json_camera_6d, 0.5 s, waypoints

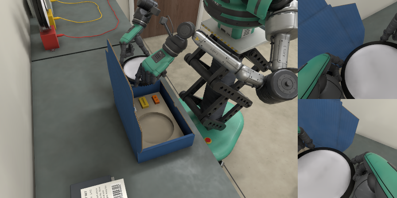R -56 -151 926, 19 90 39, -89 32 -32, 77, tips 13 -17 120, 14 106 123, 7 43 75, -10 40 66, -22 39 59. L 3 -71 848, -8 60 80, 87 -35 35, 70, tips 12 13 122, 15 -102 124, 6 -44 74, -10 -40 66, -21 -39 60. Base. Camera 687, 1 -70 -72
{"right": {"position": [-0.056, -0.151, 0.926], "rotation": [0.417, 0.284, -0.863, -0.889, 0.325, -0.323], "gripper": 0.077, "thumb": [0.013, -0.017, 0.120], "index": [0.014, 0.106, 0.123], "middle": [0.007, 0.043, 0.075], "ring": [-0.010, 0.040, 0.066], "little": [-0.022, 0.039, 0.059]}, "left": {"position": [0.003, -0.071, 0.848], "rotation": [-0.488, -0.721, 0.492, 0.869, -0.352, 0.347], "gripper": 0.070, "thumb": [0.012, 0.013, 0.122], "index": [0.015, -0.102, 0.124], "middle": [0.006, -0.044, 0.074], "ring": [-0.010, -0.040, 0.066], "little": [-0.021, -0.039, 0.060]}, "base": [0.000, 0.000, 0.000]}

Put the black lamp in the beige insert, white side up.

{"right": {"position": [-0.013, -0.078, 0.847], "rotation": [0.409, 0.278, -0.869, -0.893, 0.317, -0.319], "gripper": 0.062, "thumb": [0.019, -0.008, 0.123], "index": [0.022, 0.091, 0.127], "middle": [0.007, 0.043, 0.075], "ring": [-0.010, 0.040, 0.065], "little": [-0.021, 0.039, 0.059]}, "left": {"position": [0.034, -0.003, 0.776], "rotation": [-0.441, -0.739, 0.509, 0.894, -0.315, 0.319], "gripper": 0.055, "thumb": [0.018, 0.008, 0.123], "index": [0.022, -0.091, 0.127], "middle": [0.006, -0.044, 0.074], "ring": [-0.010, -0.040, 0.066], "little": [-0.021, -0.039, 0.060]}, "base": [0.000, 0.000, 0.000]}
